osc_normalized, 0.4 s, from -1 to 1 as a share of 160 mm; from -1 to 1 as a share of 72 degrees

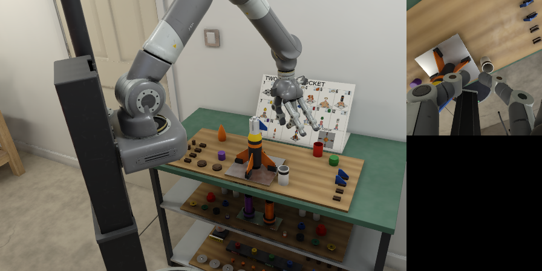R 592 88 242, 0 -4 -100, 16 -99 4, 12, tips 0 -19 175, 30 125 157, 0 17 178, -30 124 157. Base. Camera -65 -970 912, 26 83 -50, 94 -34 -9

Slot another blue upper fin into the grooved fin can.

[0.356, -0.436, -0.393, 0.018, 0.000, -0.337, 0.83, 0.000, 0.000, 0.000, 0.000, 0.000, 0.000, 0.000, 0.000, 0.000, 0.000, 0.000, 0.000, 0.000, 0.000, 0.000]
